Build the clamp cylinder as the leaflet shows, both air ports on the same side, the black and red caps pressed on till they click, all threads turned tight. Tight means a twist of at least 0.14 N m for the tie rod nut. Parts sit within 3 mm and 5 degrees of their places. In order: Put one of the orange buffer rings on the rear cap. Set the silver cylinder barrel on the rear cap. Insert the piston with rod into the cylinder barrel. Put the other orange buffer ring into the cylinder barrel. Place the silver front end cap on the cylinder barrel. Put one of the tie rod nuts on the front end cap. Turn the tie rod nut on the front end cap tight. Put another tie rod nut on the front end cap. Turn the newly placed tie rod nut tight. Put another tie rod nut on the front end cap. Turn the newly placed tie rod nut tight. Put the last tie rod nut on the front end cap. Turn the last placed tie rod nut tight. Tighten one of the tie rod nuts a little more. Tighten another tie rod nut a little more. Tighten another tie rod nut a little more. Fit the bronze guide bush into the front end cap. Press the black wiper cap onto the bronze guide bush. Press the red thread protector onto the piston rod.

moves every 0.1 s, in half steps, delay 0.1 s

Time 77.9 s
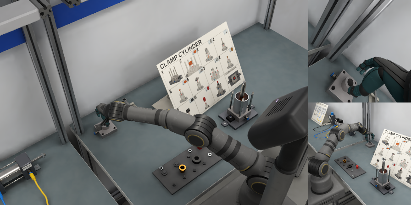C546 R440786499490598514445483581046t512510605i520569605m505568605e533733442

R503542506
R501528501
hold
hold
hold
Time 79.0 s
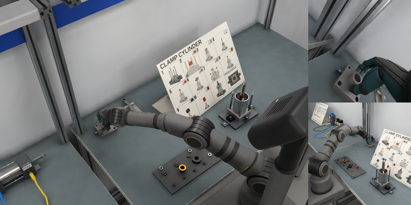C546 R440794499490599514445483581035t512515605i520563606m505563605e532735442

Rt500500499i500494500m500495500
Rt500499500i499499500m500495500
Rt501508499i499496499m500497499
Rt502518497i499493498m500495498
Rt502524494i499490497m500493497
Rm500492497
Rt502523494i498488497m500490497
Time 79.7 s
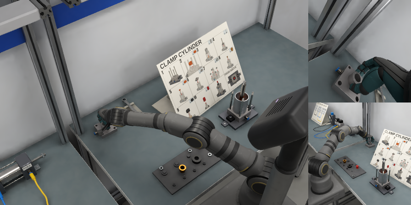C546 R440794499490599514445483581027t513518604i520558605m505558605e532735442

Rm499489496
Rt501516496i499491498m500493497
hold
R503496503
R501480501
R506458500500496500500
R517428498501488501500t501517496m499492498
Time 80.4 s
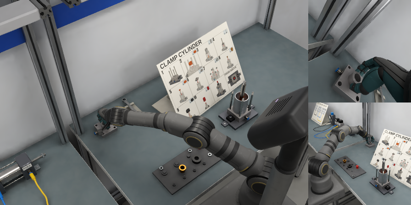C546 R440792500491599514445483582027t513518604i521558605m506558605e532735442

R536406494500478500500t502519495i498490497m499491497
R553398492500468500500t502521494i498489497m499490497
R567400490500460500500t502522494i498488497
R571406489500454500500i498489497
R574406489500452500500
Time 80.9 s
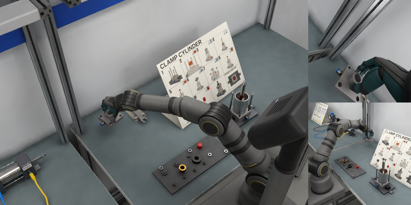C546 R449773498487598512429482568026t512518604i521557605m505558605e544720443

R573406487499452499500
R573406487499452499500
R573408487497452500500
R571408489499452501500
R567412490499454501500
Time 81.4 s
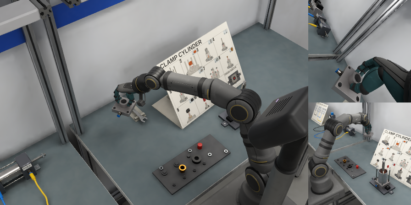C546 R465753494484598507409483538026t512518605i520557605m505558605e565708446

R564416490500458500500
R560422491499460499500
R556428492499464499500
R544440495497470500500
R534456496497478500500
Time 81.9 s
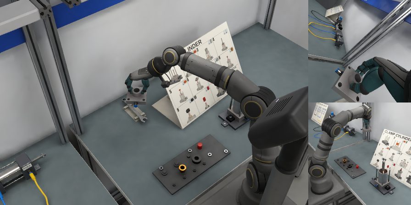C546 R478736492483599502402483508026t512518605i520557605m505558605e575705446

R520474498499486501500
hold
R503494500500498500500
hold
hold
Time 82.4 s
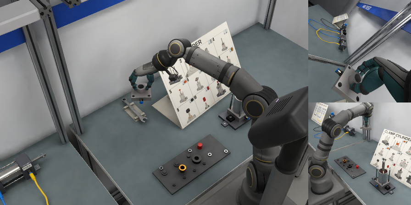C546 R482731491483598501402483501026t512518605i520557605m505558605e577705447

hold
B499494500
B496485500
B493473501
B491462501
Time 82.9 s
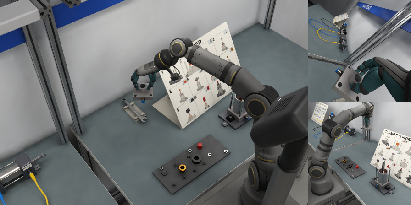C546 R485732493483599501401483501026t512518605i520557605m505558605e579705448

R504498502 B489452501
B487445501
B486439502
B485434502
B484431502
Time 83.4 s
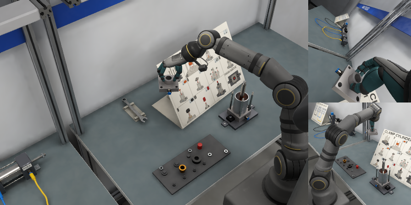C546 R510732504483598501402483500026t512518605i520557605m505558605e602705459

B483432502
B484434502
B485438501
B487444501
B489452501
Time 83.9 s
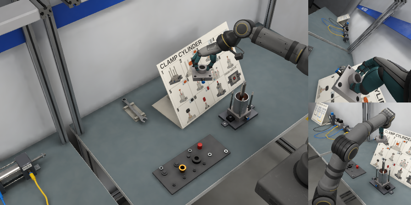C546 R541732519483598500402483500026t512518605i520557605m505558605e633705474

B491462501
B493472501
B496483500
hold
hold
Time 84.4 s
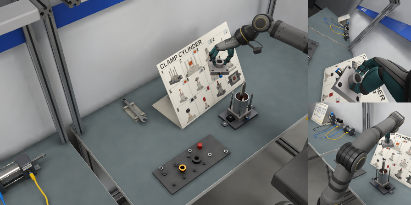C546 R555731526482598500402482499026t512518605i520557605m505558605e650705483

hold
hold
hold
R510498499500494500500
R520496495500486500500
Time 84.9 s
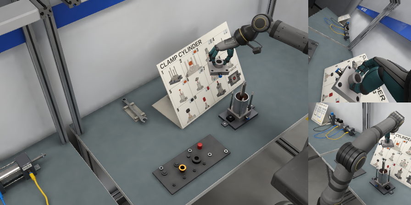C546 R555732526483598500402483499026t512518605i520557605m505558605e650705483

R536496494500476500500
R547496492500468500500
R557496491500460500500
R563496488499456499500
R564496487499456499500
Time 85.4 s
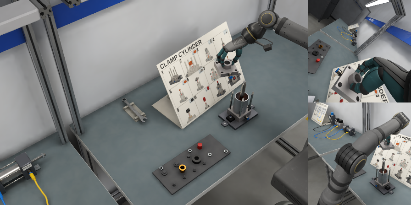C546 R563731524483598497404483478026t512518605i520557605m505558605e653705483

R564496487499456499500
R563496488499456499500t501523493
R558500490499458499500
R549514491499466499500
R537528493499476499500
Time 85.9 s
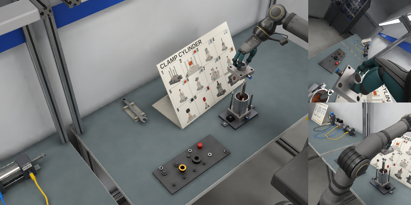C546 R577731520485599492416483448026t511519604i520557605m505558605e657706485

R521538497499486499500
R510538499
R503526500
R500512500
hold
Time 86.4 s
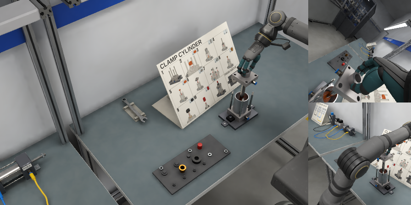C546 R581738520487599490421483441026t511519604i520557605m505558605e659706486

hold
Rt503522493m500489496
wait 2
R501502501500504497500
R504508502502508496500
R504520502500512494500
R503532500500512494500
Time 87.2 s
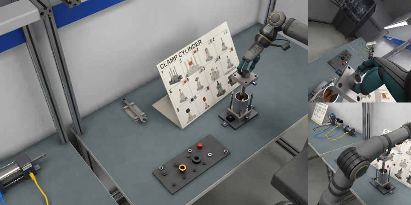C546 R581739520488599490420485443026t511519604i520557605m505558605e659705485

R503554500
R500568500
R501564501
R501548501
R501526501
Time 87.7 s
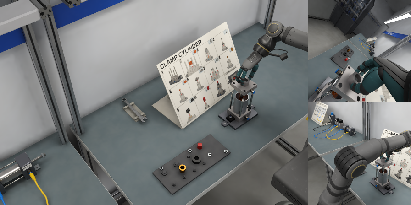C546 R581751519490599491416487447026t511519604i520557605m505558605e659705483

Rt504522494
hold
hold
hold
R501502501501502499500
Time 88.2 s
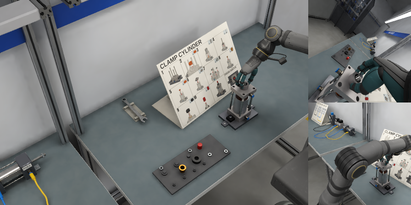C546 R581755520490599491416487447026t513518604i520557605m505558605e660705484

R501506501
R500510500
R500512500
R500512500
R501514501
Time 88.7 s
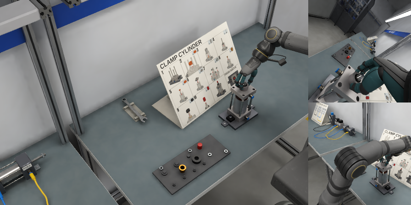C546 R581757520490599492416487448026t513518604i520557605m505558605e660705484

R501512501
R500512500
R500510500
R500512500
R501512501
